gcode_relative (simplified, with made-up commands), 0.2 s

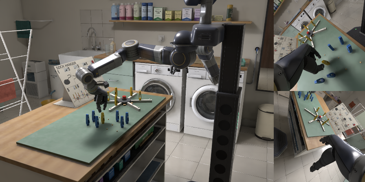R 270 -401 173, 0 0 -100, 71 71 0, 96, tips 15 -12 123, 21 106 124, 4 106 125, -13 107 122, -28 104 102. L 486 305 100, 0 0 -100, 0 100 0, 13, tips 15 -27 124, 15 -66 125, 6 -44 74, -10 -41 66, -21 -39 60. Base. Camera -248 1390 603, 42 -86 -30, -90 -43 -1

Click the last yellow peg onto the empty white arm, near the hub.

T2 G91 G1 X-0.4 Y-0.5 Z-3.5 A0.0 B0.0 C0.0 S13.2
